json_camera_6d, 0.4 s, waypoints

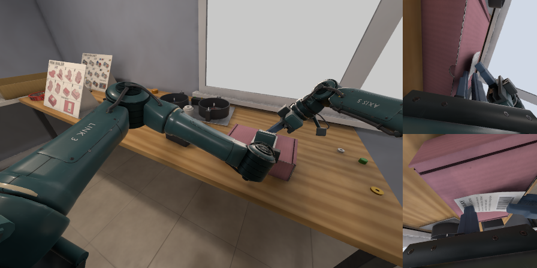R 251 -3 561, -49 53 69, -51 47 -72, 0. L 210 36 497, 46 -12 88, 19 -95 -23, 9. Base. Head 21 33. Camera 1196, 0 -84 -55
{"right": {"position": [0.251, -0.003, 0.561], "rotation": [0.705, 0.708, -0.035, -0.509, 0.472, -0.720], "gripper": 0.000}, "left": {"position": [0.210, 0.036, 0.497], "rotation": [-0.864, -0.279, 0.419, 0.194, -0.953, -0.234], "gripper": 0.009}, "base": [0.000, 0.000, 0.000], "head": [0.361, 0.581]}

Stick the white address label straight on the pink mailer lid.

{"right": {"position": [0.251, -0.002, 0.561], "rotation": [0.705, 0.708, -0.036, -0.509, 0.471, -0.720], "gripper": 0.000}, "left": {"position": [0.207, 0.035, 0.490], "rotation": [-0.863, -0.280, 0.420, 0.196, -0.953, -0.232], "gripper": 0.009}, "base": [0.000, 0.000, 0.000], "head": [0.359, 0.580]}
